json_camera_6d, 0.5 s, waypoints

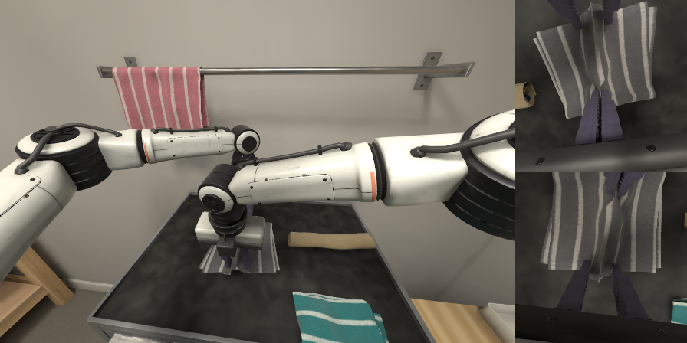R -50 229 433, 2 79 62, 99 6 -11, 34. L -32 153 527, 0 88 47, -99 -5 10, 3. Base. Head 15 28. Camera 1400, 0 -88 -47
{"right": {"position": [-0.050, 0.229, 0.433], "rotation": [0.120, -0.614, 0.780, 0.993, 0.060, -0.105], "gripper": 0.034}, "left": {"position": [-0.032, 0.153, 0.527], "rotation": [-0.113, 0.463, -0.879, -0.994, -0.055, 0.099], "gripper": 0.003}, "base": [0.000, 0.000, 0.000], "head": [0.263, 0.488]}

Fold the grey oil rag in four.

{"right": {"position": [-0.050, 0.229, 0.432], "rotation": [0.117, -0.616, 0.779, 0.993, 0.058, -0.103], "gripper": 0.020}, "left": {"position": [-0.032, 0.153, 0.527], "rotation": [-0.112, 0.462, -0.880, -0.994, -0.052, 0.099], "gripper": 0.004}, "base": [0.000, 0.000, 0.000], "head": [0.262, 0.488]}
